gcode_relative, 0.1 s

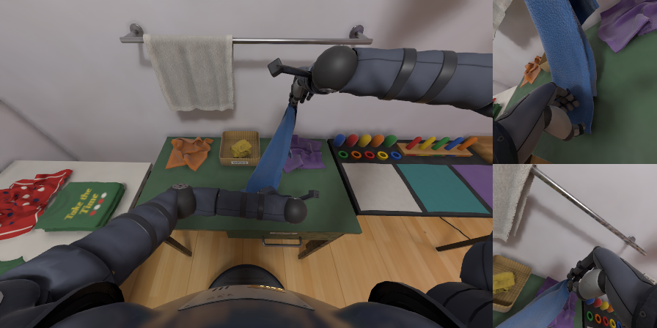R 599 -148 1178, 32 4 -95, 94 -14 31, 0, tips 14 35 124, 22 50 126, 5 48 126, -13 47 122, -28 49 109. L 411 -94 831, 3 2 -100, -89 -45 -4, 34, tips 15 -22 125, 21 -72 126, 4 -71 126, -13 -72 122, -27 -74 109. Base. Head 0 52. Camera 125 0 1457, 62 0 -79, 0 -100 0

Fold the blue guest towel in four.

T2 G91 G1 X0.0 Y0.7 Z-2.3 A0.0 B0.0 C0.0 S34.5
